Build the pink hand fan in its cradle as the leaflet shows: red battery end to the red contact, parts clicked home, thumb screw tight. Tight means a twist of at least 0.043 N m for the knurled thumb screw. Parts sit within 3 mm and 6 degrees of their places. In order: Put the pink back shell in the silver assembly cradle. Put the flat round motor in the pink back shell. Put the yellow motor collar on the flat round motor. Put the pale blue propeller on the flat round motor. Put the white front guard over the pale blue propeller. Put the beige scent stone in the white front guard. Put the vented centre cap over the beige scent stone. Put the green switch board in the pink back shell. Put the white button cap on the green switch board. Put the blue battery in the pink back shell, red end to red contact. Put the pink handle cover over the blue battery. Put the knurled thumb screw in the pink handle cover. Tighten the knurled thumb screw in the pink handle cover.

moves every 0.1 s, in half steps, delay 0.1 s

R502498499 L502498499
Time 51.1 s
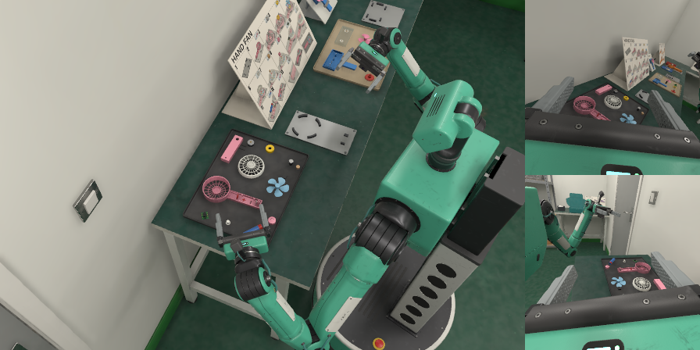C557 R579801539441506420422472556110e667872579 L490808422482506598597487518110e543886355

R502496499 L502494499
R502488499e500488500 L502486499e500488500
R502476499e499476498 L502476499e501476502
R504464500e499466498 L503464498e503466501
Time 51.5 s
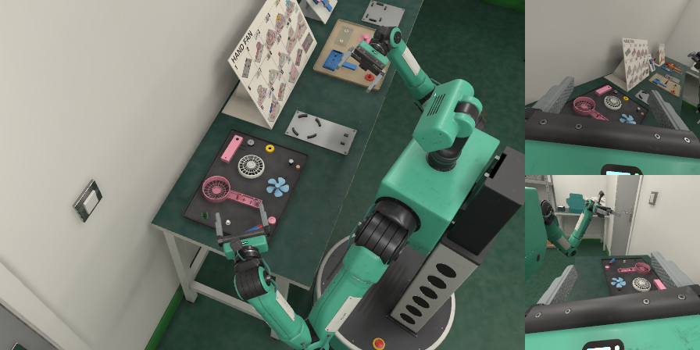C557 R578799539441506420422472556110e667871579 L490806422482506598597487518110e543885355

R504454500e498458501 L503456498e497458499
R502446499e495450507 L503446501e491450496
R502448499e494452506 L503446501e491452496
R502454499e497456502 L502452499e496456500
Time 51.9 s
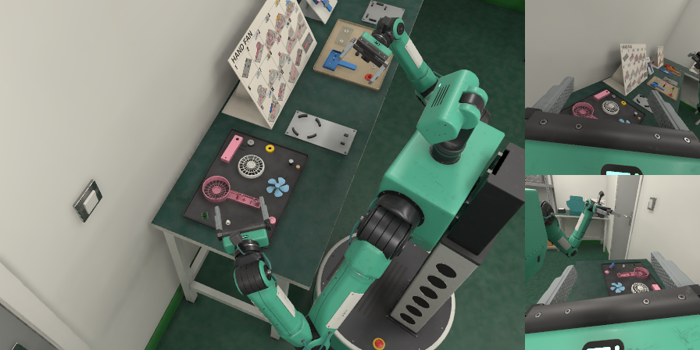C557 R579789539441506420422472556110e667862580 L490796422482507598597487518110e542877355

R502456499e499458498 L502456499e501458502
R502456499e499458498 L502458499e503458501
R503456498e500458500 L502458499e500458500
R502458499e500460500 L502458499e500460500
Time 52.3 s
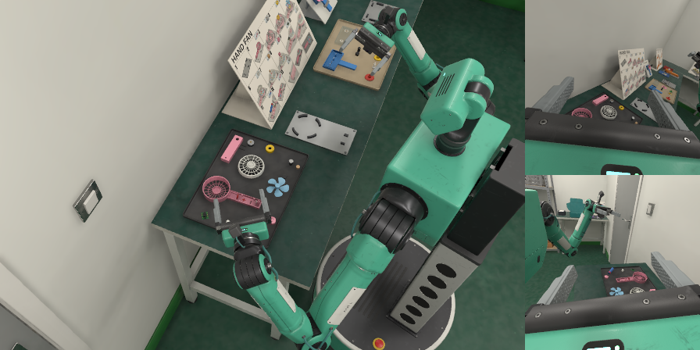C557 R578780539441506420422472556110e666852580 L490787422482507598597487518110e542867355

R502460499e500460500 L503458498e500460500
R503460501e499462498 L503458498e501460502
R504460500e499460498 L502458499e501460502
R502456499e498458501 L503456501e498458501
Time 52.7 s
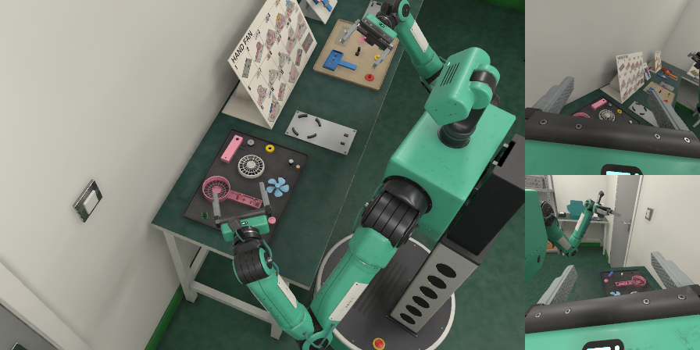C557 R579771539441506420422472556110e667844580 L490779422482506598597487518110e542858355

R502456499e498458501 L503456501e500458500
R502456499e500458500 L502456499e500458500
R503456498e500458500 L502456499e500458500
R503456498e500458500 L503456498e500458500
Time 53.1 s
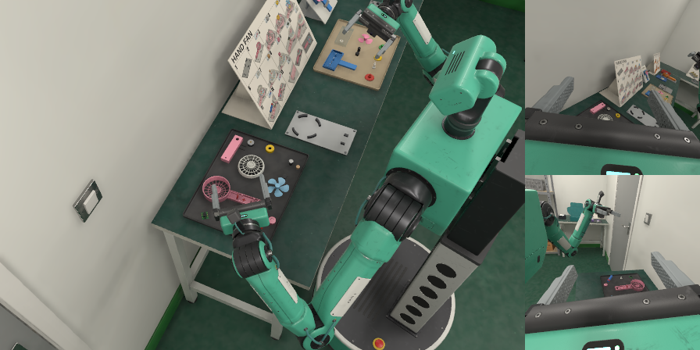C557 R578762539441506420422472556110e667835580 L490769422482506598597487518110e542849355

R502460499e499462498 L503460498e501460502
R503466501e502466495 L502466499e506464503
R503478501e505474493 L502476499e509474504
R503488498
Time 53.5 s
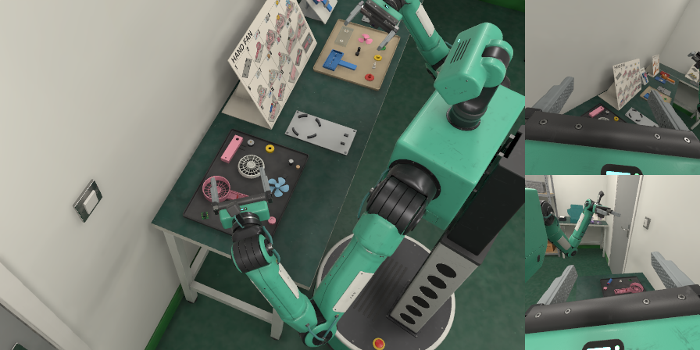C557 R579755539441506420422472556110e667826580 L490762422482506598597487518110e543841355

hold
R502498499
hold
hold
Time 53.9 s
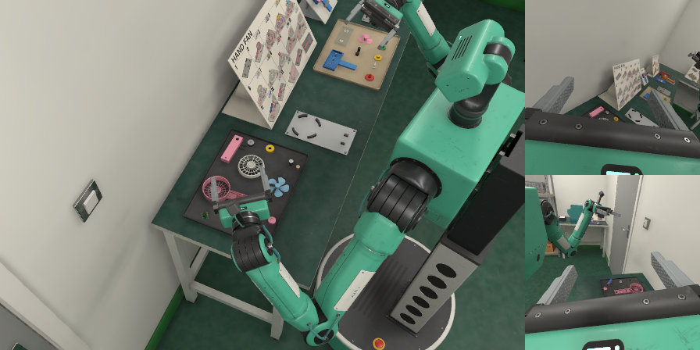C557 R578754539441506420422472556110e667825579 L490762422482507598597487518110e543840355

hold
B498506505
B493518515
B487532526
B482543535
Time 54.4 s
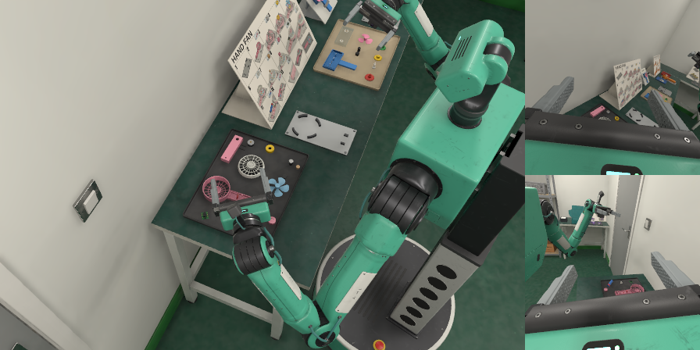C557 R577754538441506419421472555110e664825577 L490761420481507598597487519110e544839350

B478551541
B477555544
B477555545
B479550541
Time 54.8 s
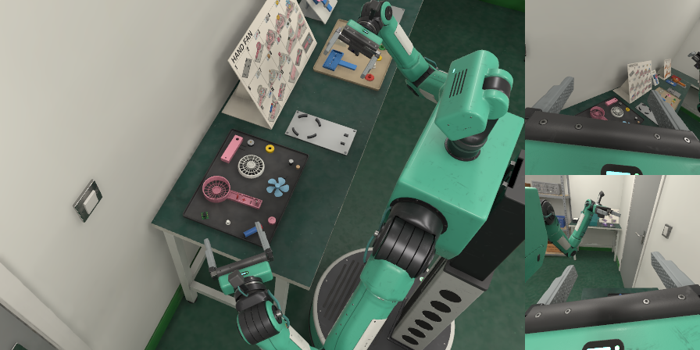C557 R560754504452506412415472545110e643825557 L488762377469506595594487531110e551840318

B482542535
B487532527
B492519516
hold
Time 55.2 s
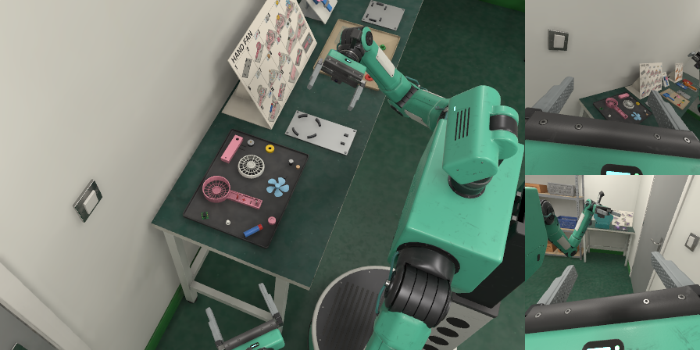C557 R550754476461507408411472535110e627825538 L492762342460506591590487541110e559839290

hold
hold
hold
hold
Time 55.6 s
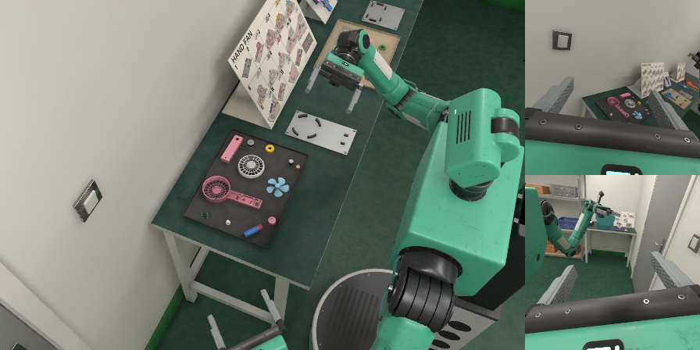C557 R549754476462506408410472535110e626825536 L492761341459507591590487542110e560839288

hold
hold
hold
hold
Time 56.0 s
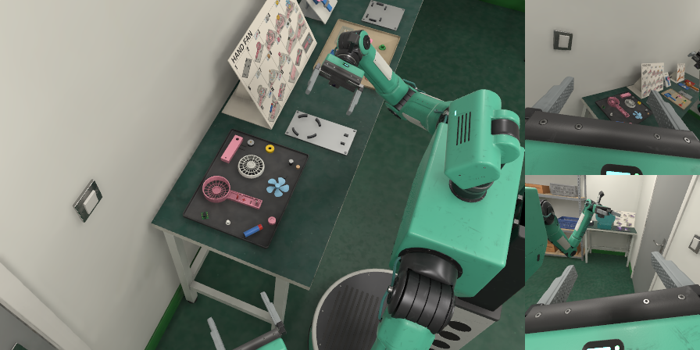C557 R549754474462506408410472535110e625825536 L492761339459506591590487542110e560839288

hold
hold
R502500499
R500502500503500503500
R494504500504502507500
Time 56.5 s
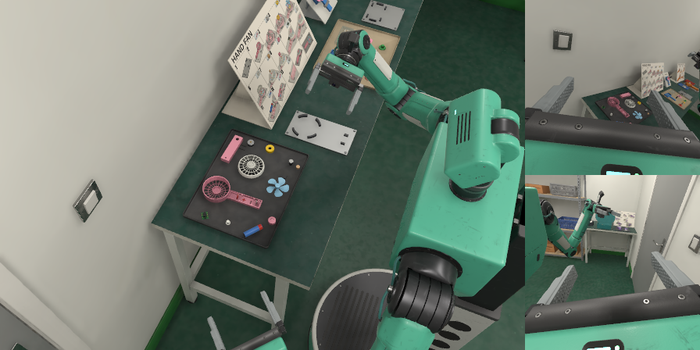C557 R549754474462506408411472535110e625825536 L492761340459506591590487542110e560839288

R490508501507502511500
R485512500510502514500
R482516501513502517500e496500499
R477520500515504519500e496498501
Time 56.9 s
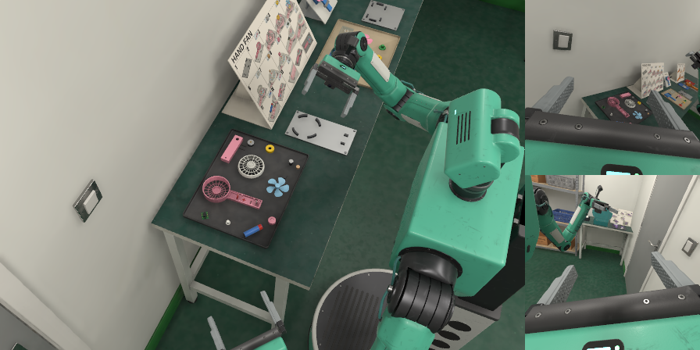C557 R547756475461508408413464534110e624825535 L492761340459506591590487542110e560839288

R473524501518504522500e494500500
R471526499522502527500e491504496
R467530500525502531500e488504495
R463534501527502532500e488504495
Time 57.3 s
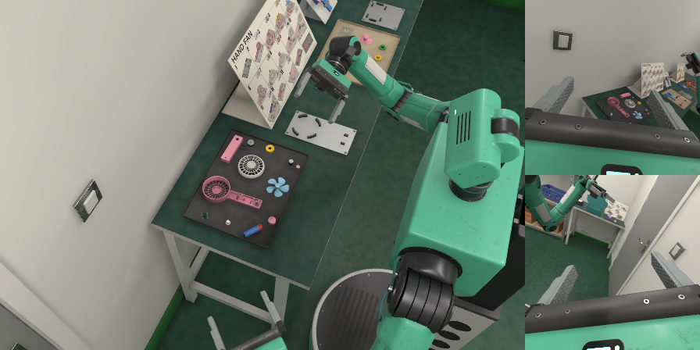C557 R539762474456514411423443529110e623826534 L492761340459506591590487542110e560839288

R461540500530502534500e488504493
R458544499534500536500e486504493
R456548499539500537500
R456550499541498539500
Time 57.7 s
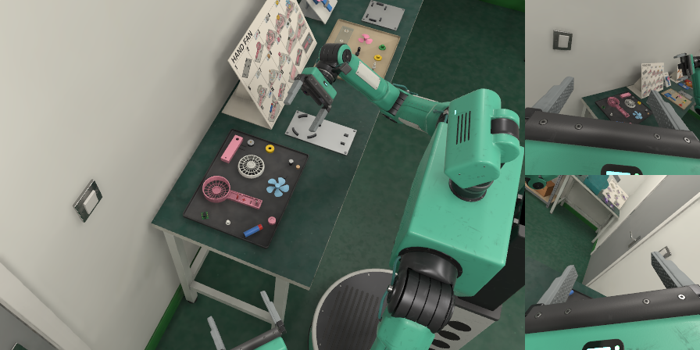C557 R530771474451522416442420513110e620827533 L492761340459507591590487542110e560839288

R456554499544496540500
R454556500548492541500
R454560500552490542500
R454562500555488543500
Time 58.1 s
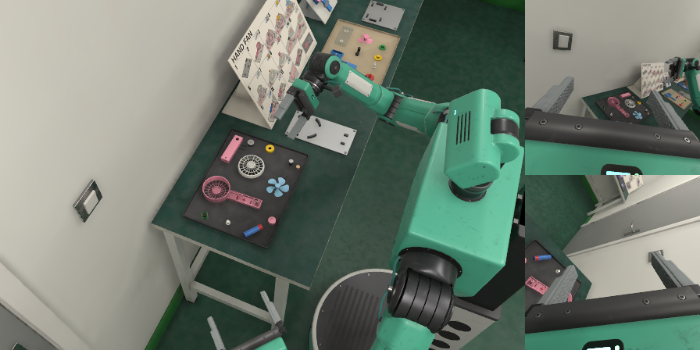C557 R520783474446533423468407482110e617828531 L492761340459506591590487542110e560839288

R454566500557484543500
R456568499561480542500e480506487
R458568499565478541500e478508485
R460568498566476540500e480506487
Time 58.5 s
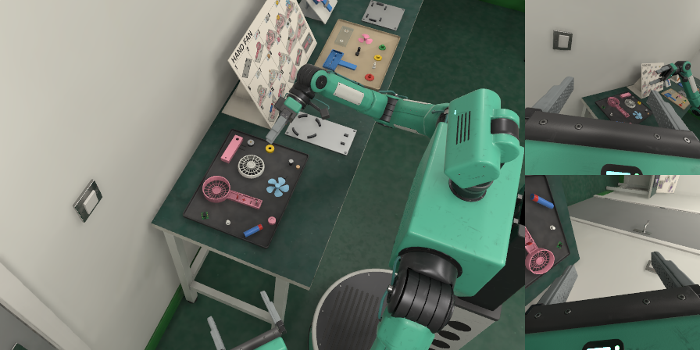C557 R509798474442547433502419442110e613829529 L492761340459507591590487542110e560839288

R461568500568472540500e480504487
R463568501568468538500e480504487
R467566500569464536500e478504487
R469566502571462533500e478504487
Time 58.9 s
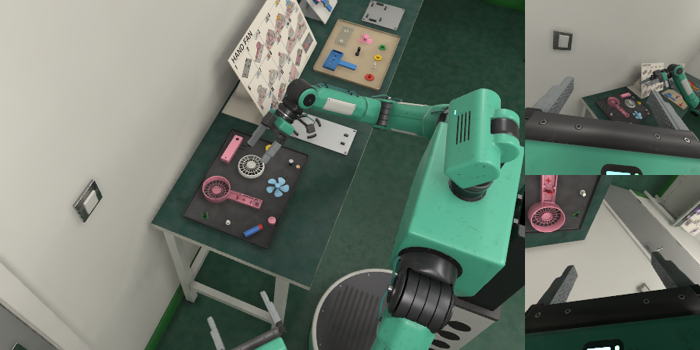C557 R502811474440558445532455417110e609830526 L492761340459506591590487542110e560839288

R471564501572460531500e478502487
R472562503574456528500e478502485
R476556502573454524500e478502485
R478556504572454522500e478502485
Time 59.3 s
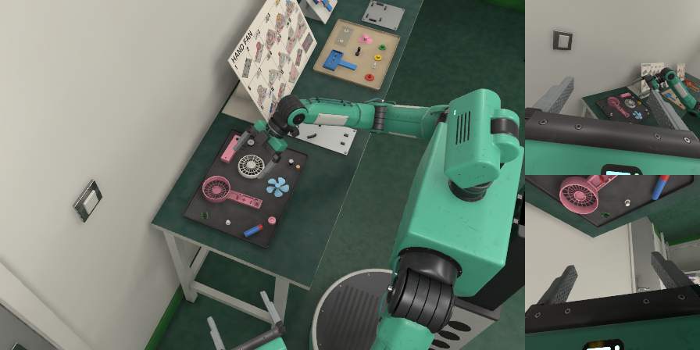C557 R494827474439570463565518426110e605831523 L492761340459506591590487542110e560839288

R480552503571454519500e480504487
R480548503571452517500e479502485
R482544503570452513500e480502487
R484538502567452511500e482502486
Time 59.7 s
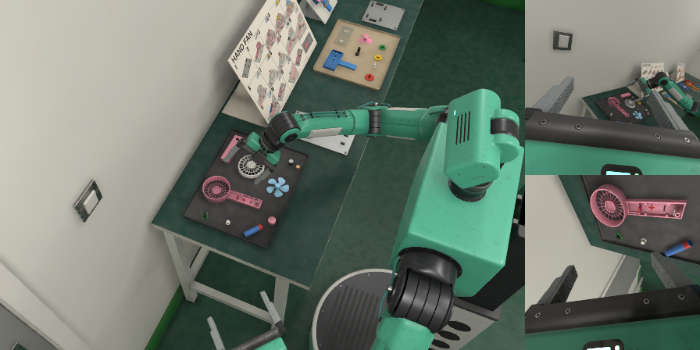C557 R489838474439577481578555472110e601832520 L492761340459506591590487542110e560839288

R484534502565452510500e482502486
R486530504562454507500e484500488
R489530505561456505500e484502488
R490524503559460503500e484502488
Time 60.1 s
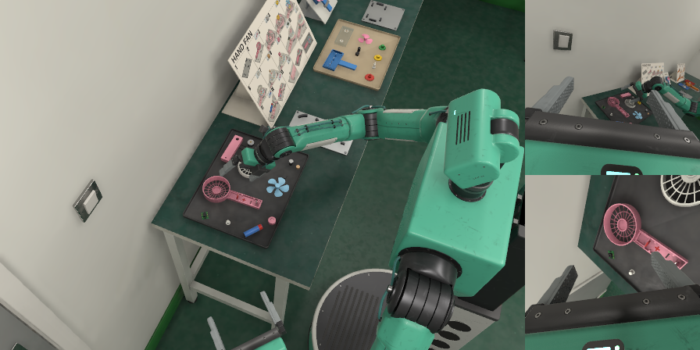C557 R485846475438578497575560528110e598832518 L492761340459506591590487542110e560839288

R490520501554462500500e485502490
R490516501551462499500e487500489
R492514502548466500500e489500490
R494512502543470499500e490500492
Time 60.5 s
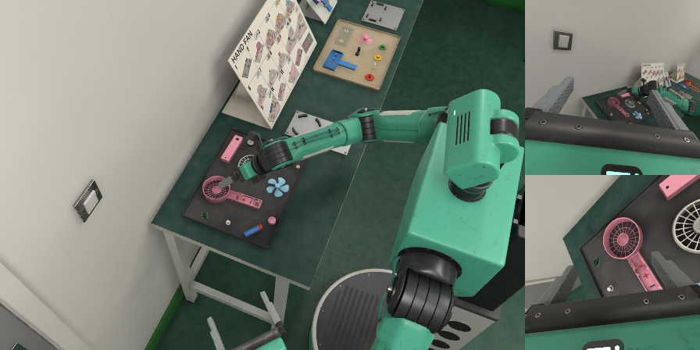C557 R482851475436576510560541569110e595832516 L492761340459506591590487542110e560839288

R496510499541472498500e490500492
R496508499536474497500e490500492
R496506501531478498500e492500494
R496504501526482497500e494502493
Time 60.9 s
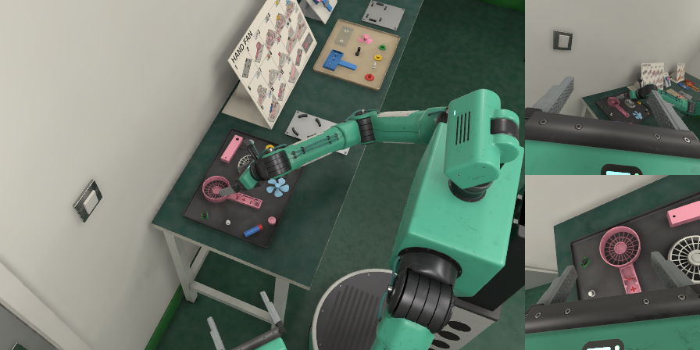C557 R480853475435573519545517588110e593832514 L492761340459506591590487542110e560839288

R498502501522486498500
R500502500516488500500e495500495
R500500500512492499500
R500498500508496498500
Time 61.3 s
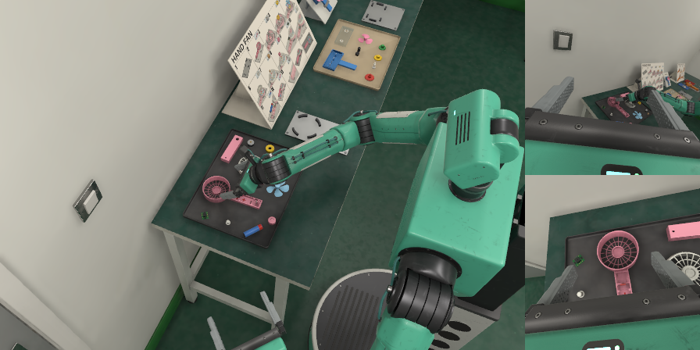C557 R480854475433571523535502593110e592832513 L492761340459506591590487542110e560839288

hold
R502498499501498502500
hold
hold
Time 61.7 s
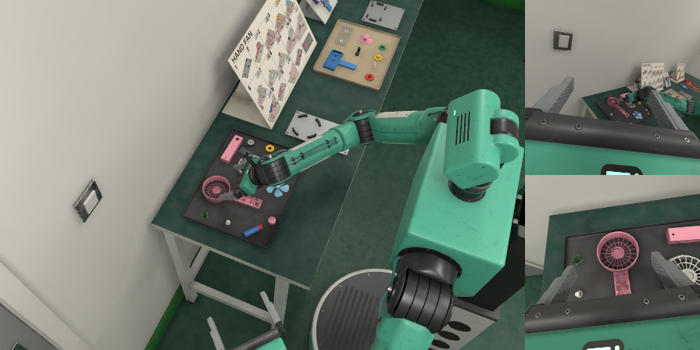C557 R479854474433570524534500594110e591832513 L492761340459506591590487542110e560839288

hold
hold
hold
R505496503
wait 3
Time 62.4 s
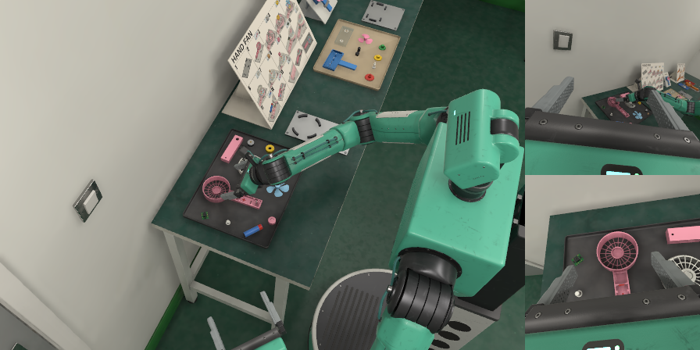C557 R480854475433570524534500594110e592832514 L492761340459506591590487542110e560839288

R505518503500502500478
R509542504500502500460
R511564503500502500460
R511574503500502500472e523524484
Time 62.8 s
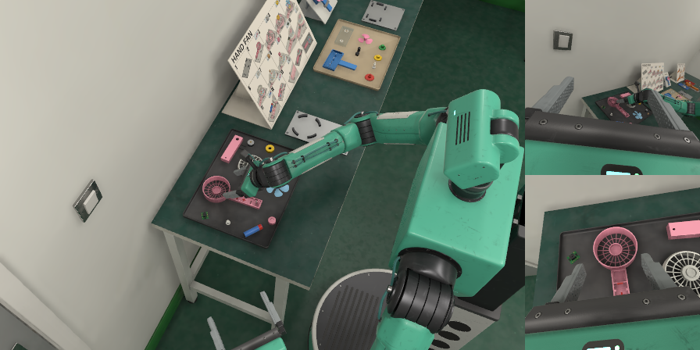C557 R480860475433570525535500594072e593833513 L492761340459506591590487542110e560839288

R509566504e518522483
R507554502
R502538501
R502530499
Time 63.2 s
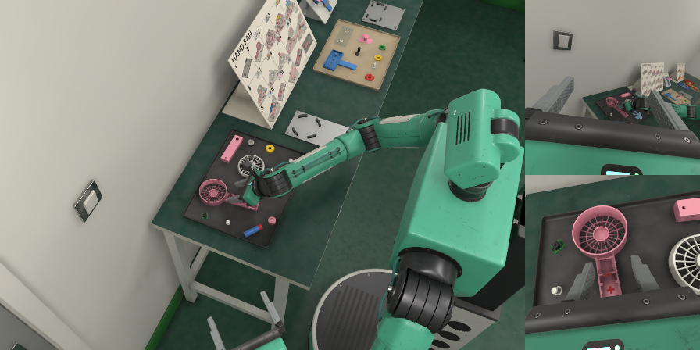C557 R482873476434570526536500593055e597837511 L492761340459506591590487542110e560839288

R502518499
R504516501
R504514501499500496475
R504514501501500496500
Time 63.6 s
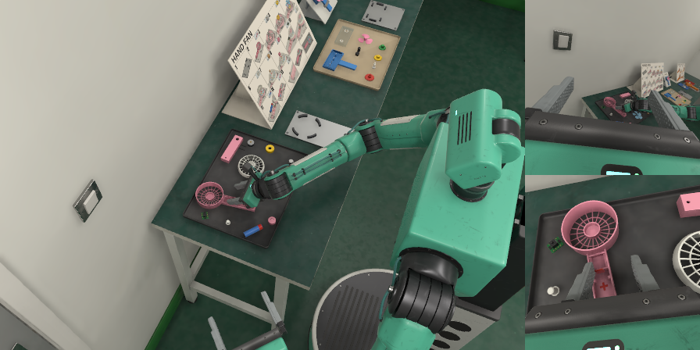C557 R481875476432569525536501593053e598838510 L492761340459506591590487542110e560839288

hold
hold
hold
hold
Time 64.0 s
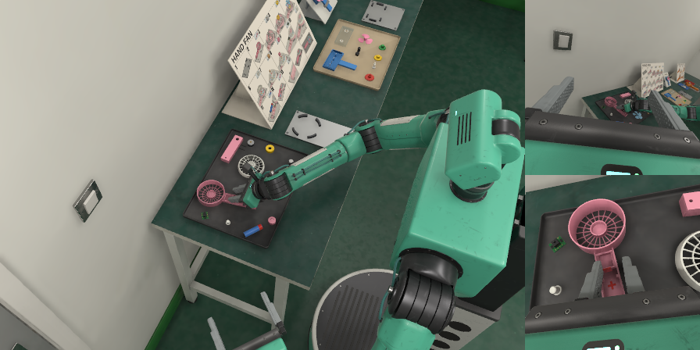C557 R481875475432570524536502593030e598838510 L492761339459506591590487542110e560839288

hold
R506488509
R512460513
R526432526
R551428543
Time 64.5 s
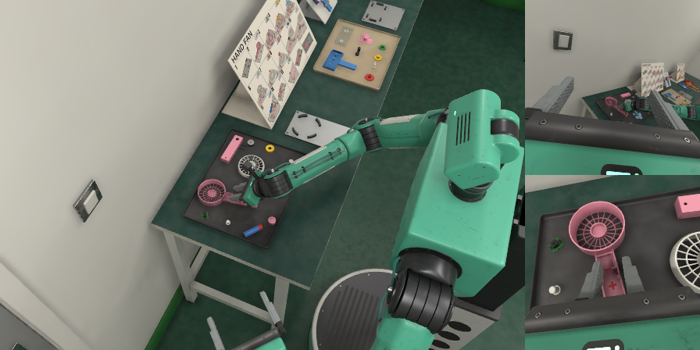C557 R482872476434570525536500593029e598837511 L492762340459507591590487542110e560839288

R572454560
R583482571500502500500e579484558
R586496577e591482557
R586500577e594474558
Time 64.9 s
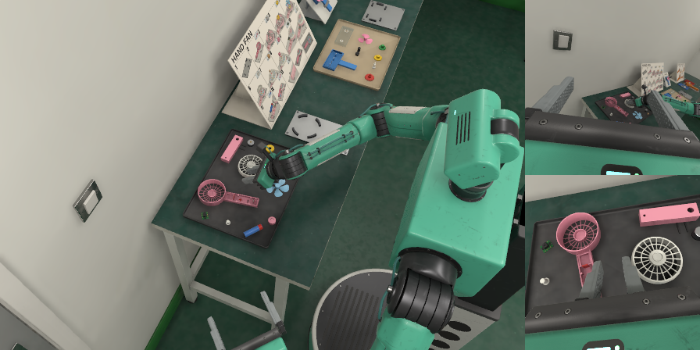C557 R495862488434570526536500593029e610833524 L492761340459506591590487542110e560839288

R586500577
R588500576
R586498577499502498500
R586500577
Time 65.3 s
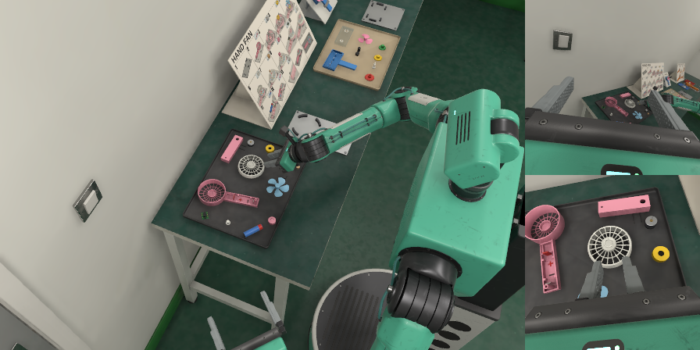C557 R513862504434570526536500593029e630825536 L492761340459506591590487542110e560840288

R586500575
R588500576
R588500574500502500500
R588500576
